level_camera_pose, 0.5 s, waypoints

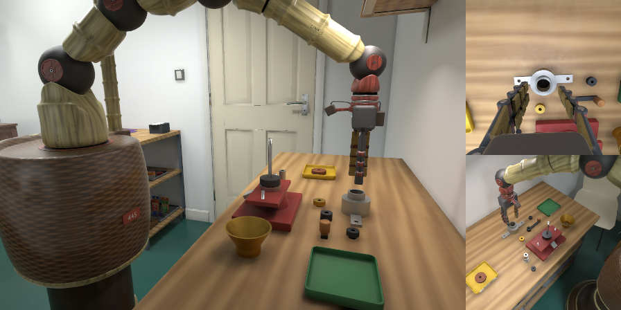R 327 233 733, 0 100 0, -35 0 -94, 61. Base. Camera 346, -1 23 97, 100 3 0
R582558433500600500465500406061 B500500500

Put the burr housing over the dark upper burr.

R582569433500600500465500406061
